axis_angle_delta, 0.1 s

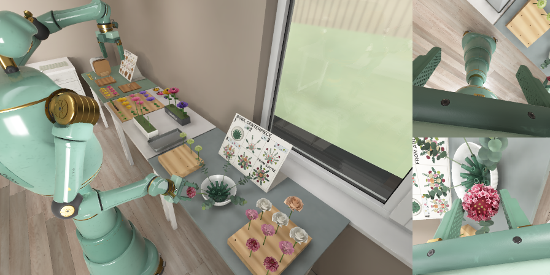R 211 -502 1011, 59 -44 -68, -74 5 -67, 53. L 486 70 1493, 0 0 -100, 0 -100 0, 110. Base. Camera -317 -873 1816, 70 37 -61, 44 -90 -3

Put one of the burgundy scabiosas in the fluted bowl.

right position: 0.4 0.7 -2.4; rotation: -0.16 -0.70 -0.70 2.9; gripper: 4.3
left position: 0.0 -0.1 0.0
base: 0.0 0.0 0.0
